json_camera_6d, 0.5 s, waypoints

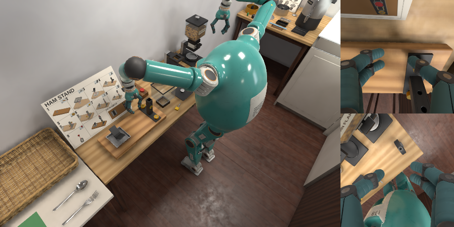R 323 -549 1389, -6 61 79, 99 -6 12, 44, tips 0 -31 145, 12 30 147, -12 30 147. L -214 -33 1286, 9 70 71, 69 -56 46, 40, tips 0 27 145, 12 -30 147, -12 -30 147. Base. Camera 1059, 4 -62 -79
{"right": {"position": [0.323, -0.549, 1.389], "rotation": [-0.124, -0.787, 0.605, 0.991, -0.063, 0.121], "gripper": 0.044, "thumb": [0.000, -0.031, 0.145], "index": [0.012, 0.030, 0.147], "middle": [-0.012, 0.030, 0.147]}, "left": {"position": [-0.214, -0.033, 1.286], "rotation": [-0.721, -0.450, 0.527, 0.688, -0.558, 0.464], "gripper": 0.040, "thumb": [0.000, 0.027, 0.145], "index": [0.012, -0.030, 0.147], "middle": [-0.012, -0.030, 0.147]}, "base": [0.000, 0.000, 0.000]}

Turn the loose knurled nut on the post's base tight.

{"right": {"position": [0.323, -0.549, 1.389], "rotation": [-0.116, -0.787, 0.606, 0.992, -0.056, 0.116], "gripper": 0.044, "thumb": [0.000, -0.031, 0.145], "index": [0.012, 0.030, 0.147], "middle": [-0.012, 0.029, 0.147]}, "left": {"position": [-0.193, -0.045, 1.297], "rotation": [-0.716, -0.452, 0.533, 0.693, -0.554, 0.462], "gripper": 0.049, "thumb": [0.000, 0.036, 0.146], "index": [0.012, -0.030, 0.147], "middle": [-0.012, -0.030, 0.147]}, "base": [0.000, 0.000, 0.000]}
